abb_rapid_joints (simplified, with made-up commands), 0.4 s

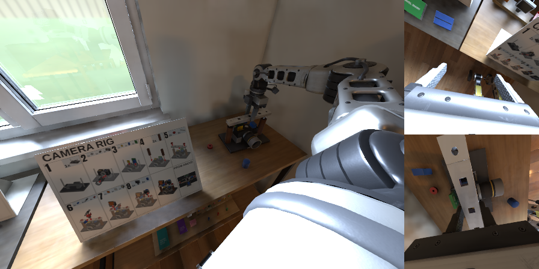R joints 107 80 -121 65 -80 79 93, 388 -606 160, 1 3 -100, -94 35 0, 36. L joints 137 64 -118 116 -73 89 48, 392 281 338, 15 0 -99, 0 -100 0, 110. Torso joints 418. Base. Head -40 41. Camera 104 -54 539, 58 -48 -66, -64 -76 0
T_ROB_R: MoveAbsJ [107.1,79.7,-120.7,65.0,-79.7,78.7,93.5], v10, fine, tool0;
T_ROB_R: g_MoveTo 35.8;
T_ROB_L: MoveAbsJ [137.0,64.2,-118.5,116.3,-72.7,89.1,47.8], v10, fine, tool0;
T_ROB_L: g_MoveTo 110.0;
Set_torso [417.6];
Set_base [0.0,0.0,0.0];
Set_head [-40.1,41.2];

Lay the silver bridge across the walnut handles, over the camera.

T_ROB_R: MoveAbsJ [105.8,79.4,-121.0,64.6,-79.0,77.4,93.3], v20, fine, tool0;
T_ROB_R: g_MoveTo 29.3;
